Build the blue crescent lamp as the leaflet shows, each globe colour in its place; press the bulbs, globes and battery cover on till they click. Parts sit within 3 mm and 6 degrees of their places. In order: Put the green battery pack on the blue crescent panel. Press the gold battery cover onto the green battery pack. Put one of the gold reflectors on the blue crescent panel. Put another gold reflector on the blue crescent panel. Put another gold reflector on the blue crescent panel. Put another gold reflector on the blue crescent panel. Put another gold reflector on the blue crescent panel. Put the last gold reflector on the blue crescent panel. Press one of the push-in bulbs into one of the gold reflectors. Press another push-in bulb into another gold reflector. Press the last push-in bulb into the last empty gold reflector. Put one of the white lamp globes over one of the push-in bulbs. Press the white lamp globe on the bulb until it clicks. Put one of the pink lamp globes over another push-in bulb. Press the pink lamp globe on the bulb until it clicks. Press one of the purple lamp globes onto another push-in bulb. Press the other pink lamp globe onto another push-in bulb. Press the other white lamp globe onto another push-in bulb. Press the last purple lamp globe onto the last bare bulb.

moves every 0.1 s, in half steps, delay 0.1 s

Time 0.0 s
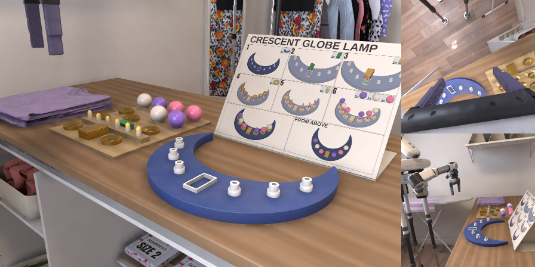C520 R431519396500600500441500580110e464477314

hold
R500488500
R500470500
R500456500
R500454500
R500466500
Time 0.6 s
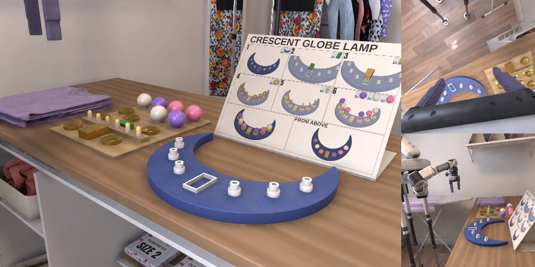C520 R431512396500600500441500580110e463475314

hold
hold
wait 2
B501500501
B507498508
B519495519
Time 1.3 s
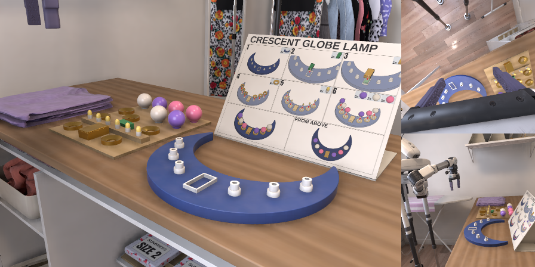C520 R431509396500600500441500580110e462473315

B532492533
B544490544
B553488553
R499500502 B559487560
B562486564
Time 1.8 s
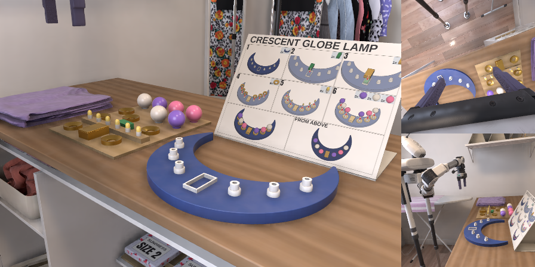C520 R435509416500600500431500572110e476473339

B562486564
B559487561
B554488555
B546490547
B536492537
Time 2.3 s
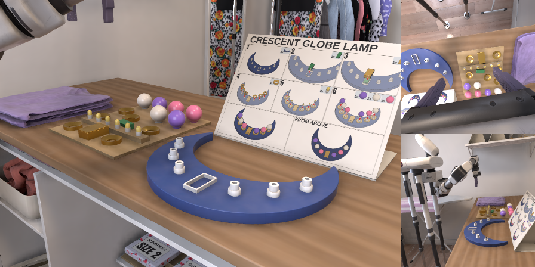C520 R435509451500600500416500554110e493473385

B523494525
B511497511
hold
hold
hold
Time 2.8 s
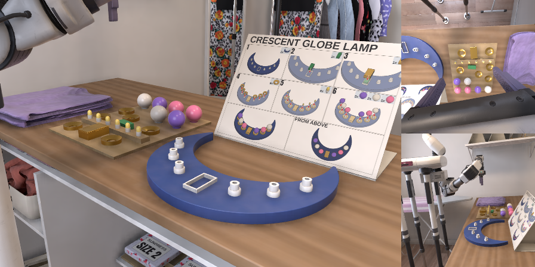C520 R433509463500600500412500548110e496473402

hold
hold
hold
R501506502500514500460
R504516507500530500460
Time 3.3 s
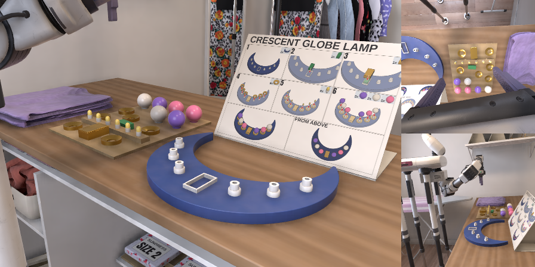C520 R433509463500600500413500549110e496473402

R508524510500544500460
R507528512500554500500e503508503
R507530514500560500462e503508505
R506532516500562500500e504512507
R508532515500562500500e506514508
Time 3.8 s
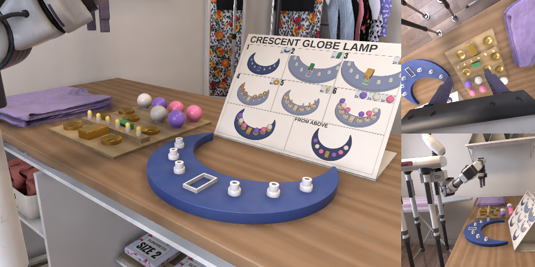C520 R435516466500600500444500583066e496473401

R507532514500562500500e505510505
R507532514500562500500e506518510
R507530514501562498500e504514507
R508530515501562498500e506518510
R508532515500560500500e508520510
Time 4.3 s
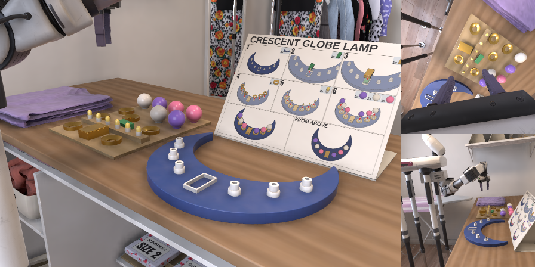C520 R437525470500600499499501600064e497476404

R507532514502560501500e503510505
R508532515502562499500e500498500
R507530512500562500500e506520508
R507530514500562500500e506518510
R508532515500562500500e501504504
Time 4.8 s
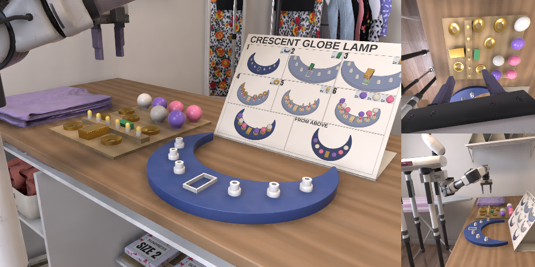C520 R438533474499600500553501585064e498480406

R508532515501562498500e499496502
R507532512500562500500e506522510
R507532514502562501500e506524510
R507532514502560501500e500508506
R507530512501560498500e496494505
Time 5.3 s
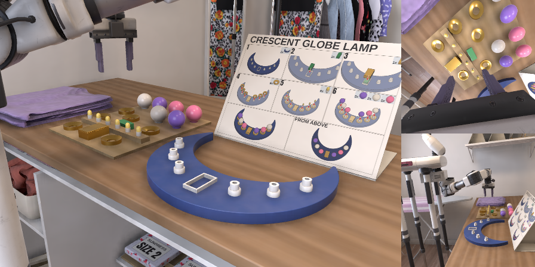C520 R440542478499600500591501542064e498484408

R507530512501562498500
R507532514502562501500
R507534512502562501500
R508532510500562500500
R506532510501562498500e500502508
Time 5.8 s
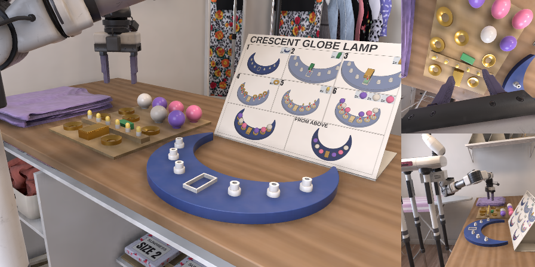C520 R442550481500600500599501485064e497482410

R506534510501560498500e507530512
R504534507500560500500e507534512
R504534507502560501500e502518509
R503532505502548499500
R501532502501530498500
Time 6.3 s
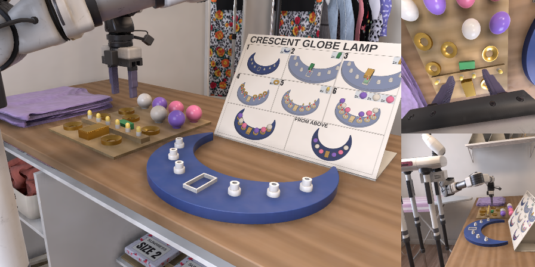C520 R443559483500600501576500435064e498487413

R500528500500514500500
R500524500
R500518500
R500514500500500500500
R501510498
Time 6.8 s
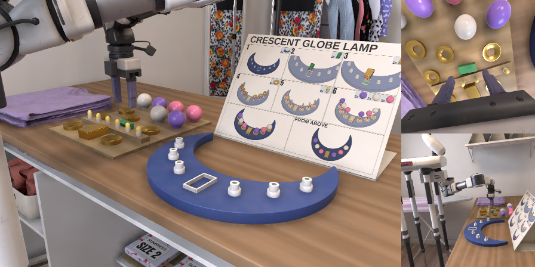C520 R443566483500600501570500428064e498489414

R501506498
R500502500
hold
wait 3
R498518501499500502500
R494538500
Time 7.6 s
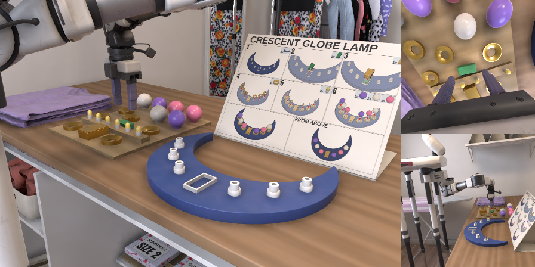C520 R443567483500600500570500428064e498489414

R494548500499500502500
R496548501
R500540500
R500528500
R500514500
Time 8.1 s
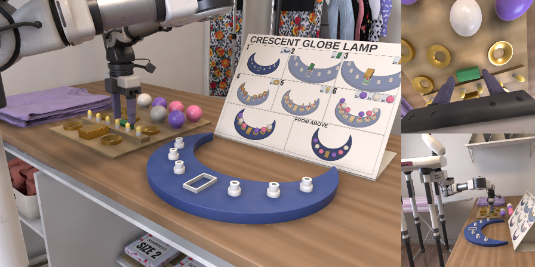C520 R442578484499600500570501428064e499495417

R500506500
hold
hold
R500500500500500500460
R500500500500500500460
R500500500500500500460
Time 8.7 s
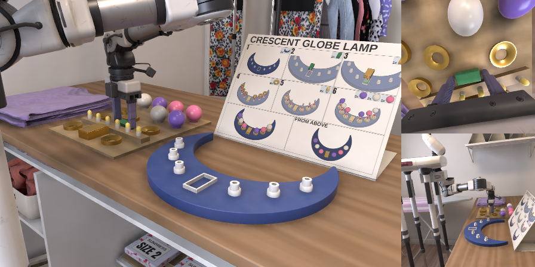C520 R442580484499600500569501428064e499496417

R500500500500500500460
R500500500500500500490
R500500500500500500490
R500500500500500500490
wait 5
Re505518495
Re510550492
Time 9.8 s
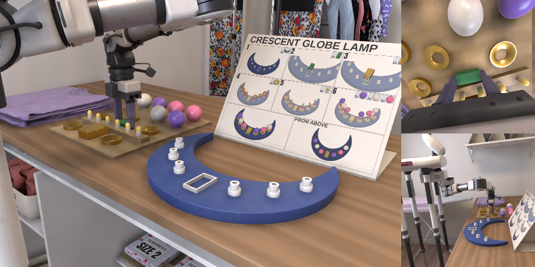C520 R442580484499600500569501428053e499496417

R498502499e514572487
Re508578492
R498502499e504576493
Re500576494
Re496584493
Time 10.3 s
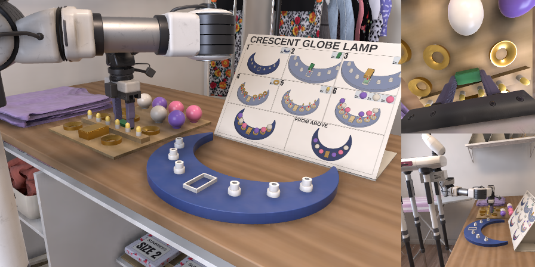C520 R442580484499600501569501428053e501513415

R498502499e491580495
Re486578498
R498490499498502499500
R500466500498508499500
R507436489500518500500
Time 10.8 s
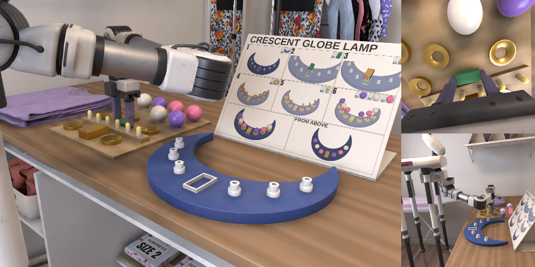C520 R442578484499600500568501427053e499532414

R516414471500528500500
R529418448499536502500
R543440427499538502500
R553466413500540500500
R557484406498540499500
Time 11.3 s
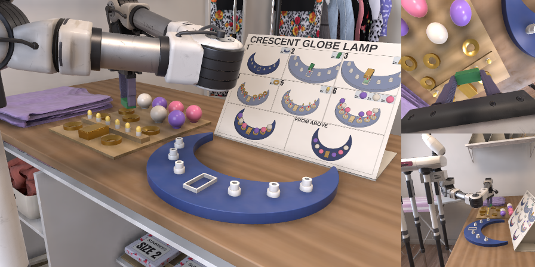C520 R450560471499600501544502410053e503524404

R558494402498540499500e504514377
R558498400498538501500
R558502400498538501500
R558502402498540499500
R558500402498540499500
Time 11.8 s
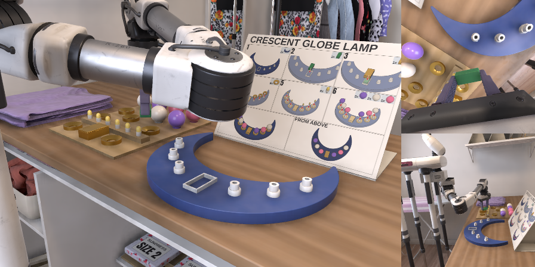C520 R465559445499600501509501400053e504526370

R558500402498538499500e451518377
R558500402499538502500
R558500402499540502500
R558500402498540499500
R558502402498538499500
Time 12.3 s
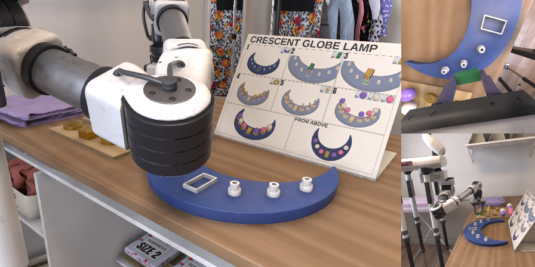C520 R481559419499600501472501404053e489531337

R555506403498538499500e422518421
R548510414498534499500
R530508450498520499500
R511502482
hold
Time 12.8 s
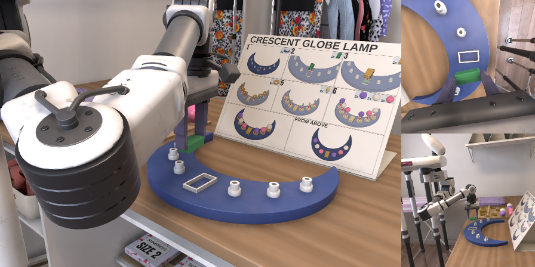C520 R492560400499600501448500415053e471534318

hold
R500502500500502500500
hold
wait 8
R499500502 B499500499
R500500508500498500500 B498501497
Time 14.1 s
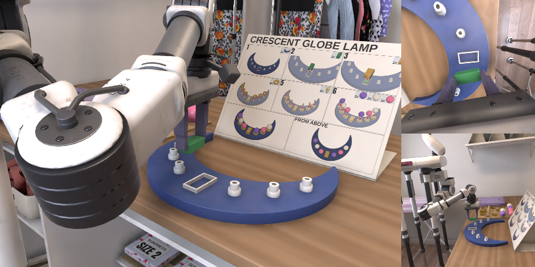C520 R492561399499600500447500415053e471534318

R498500514500496500500 B498501493
R497500520500496500500 B497502490
R497500526500496500500 B495502487
R496498530500494500500 B494503484
R495498534502492499500 B494504482
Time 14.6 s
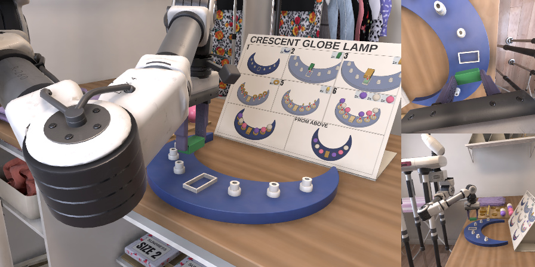C520 R492561400499600500447499415053e473533317

R494500538502492499500 B493504480
R493500542500492500500 B492504479
R493500542500492500500 B492504478
R495500542500490500500 B492504477
R495500542500490500500 B493504477
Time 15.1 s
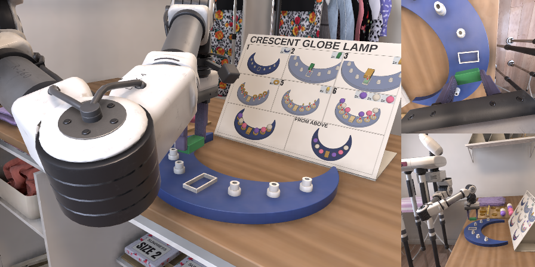C520 R492561399499600501447500415053e477532316

R493500540500492500500 B493504479
R494500538500494500500 B493503481
R495500534500494500500 B493503483
R497500528500494500500 B495503485
R498500522500494500500 B496502487
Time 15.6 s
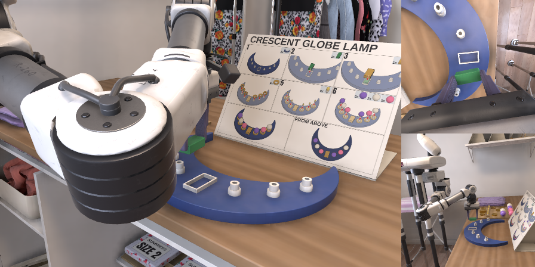C520 R492561399499600500447500415053e481530314

R497500518 B497502490
R499500510 B498501494
R499500504
hold
hold
